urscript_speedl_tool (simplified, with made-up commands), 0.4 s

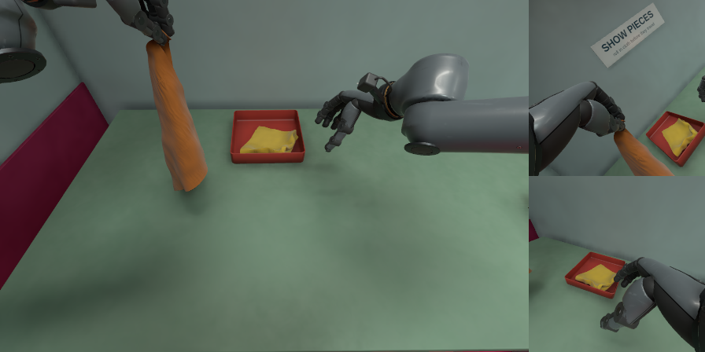R 139 344 433, -47 88 -1, 0 0 100, 70, tips 17 3 124, 27 90 125, 6 90 125, -16 90 121. L -153 129 400, 17 87 47, -29 50 -82, 0, tips 16 -39 125, 24 -53 125, 6 -51 126, -13 -48 121. Base. Head 0 49. Camera 535, 0 75 66, 100 0 0

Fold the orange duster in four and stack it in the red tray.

right: speedl(in_tool([0.000, 0.000, 0.000, 0.00, 0.00, 0.00]), a=5)
right: rq_move(69)
right: set_thumb([0.000, 0.000, 0.000])
right: set_index([0.000, 0.000, 0.000])
right: set_middle([0.000, 0.000, 0.000])
right: set_ring([0.000, 0.000, 0.000])
left: speedl(in_tool([0.000, 0.000, 0.000, 0.00, 0.00, 0.00]), a=5)
left: rq_move(255)
left: set_thumb([0.000, 0.000, 0.000])
left: set_index([0.000, 0.000, 0.000])
left: set_middle([0.000, 0.000, 0.000])
left: set_ring([0.000, 0.000, 0.000])
set_base([0.000, 0.000, 0.000])
set_head([0.00, 0.00])
